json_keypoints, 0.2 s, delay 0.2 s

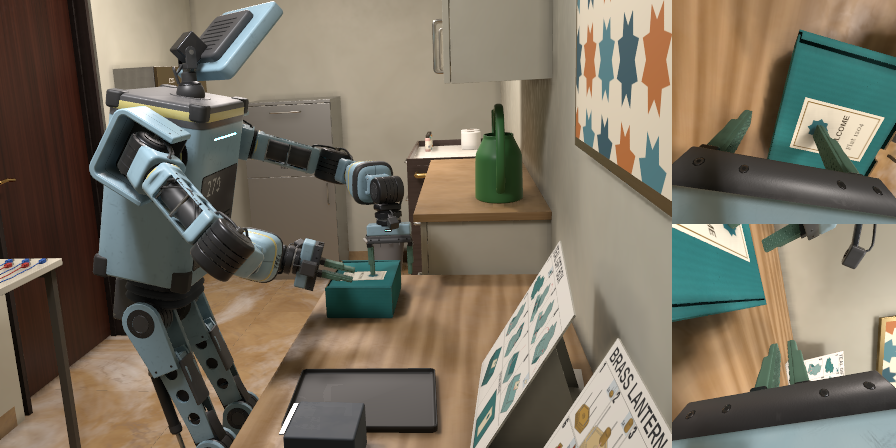R 436 -119 134, 95 11 -28, 28 4 96, 12. L 517 56 94, 3 -8 -100, -100 -2 -2, 86. Base. Camera 725 -1728 612, -19 96 -21, 98 18 -6
{"right": {"points": [321.4, -132.2, 168.2, 431.2, -119.3, 118.9, 440.2, -117.9, 149.6]}, "left": {"points": [514.3, 66.2, 213.2, 464.3, 55.1, 92.4, 570.5, 57.0, 95.0]}, "base": [0.0, 0.0, 0.000]}

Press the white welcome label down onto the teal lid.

{"right": {"points": [322.6, -132.2, 167.8, 432.3, -119.2, 118.3, 441.3, -117.8, 149.0]}, "left": {"points": [493.6, 68.4, 228.0, 465.6, 58.3, 107.2, 531.2, 58.3, 109.9]}, "base": [-0.1, 0.0, 0.000]}
